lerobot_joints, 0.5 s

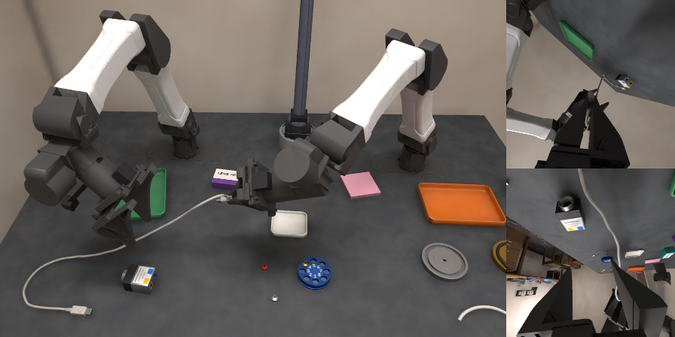R joints -12 21 83 77 48 -99, 442 -294 126, 14 66 -74, -99 9 -11, 68. L joints 39 28 86 13 39 2, 367 -124 146, -11 -92 -39, 86 11 -50, 9. Camera 918 -33 725, -74 -7 -67, -9 100 0
{"right_j1.pos": -11.6, "right_j2.pos": 20.6, "right_j3.pos": 82.5, "right_j4.pos": 76.5, "right_j5.pos": 47.6, "right_j6.pos": -98.8, "right_grip.pos": 90, "left_j1.pos": 39.4, "left_j2.pos": 28.0, "left_j3.pos": 86.5, "left_j4.pos": 13.5, "left_j5.pos": 39.0, "left_j6.pos": 1.8, "left_grip.pos": 13}

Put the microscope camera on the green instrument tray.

{"right_j1.pos": -13.3, "right_j2.pos": 37.8, "right_j3.pos": 69.3, "right_j4.pos": 83.4, "right_j5.pos": 50.2, "right_j6.pos": -103.9, "right_grip.pos": 90, "left_j1.pos": 39.4, "left_j2.pos": 18.7, "left_j3.pos": 99.9, "left_j4.pos": 2.2, "left_j5.pos": 41.9, "left_j6.pos": -16.3, "left_grip.pos": 0}
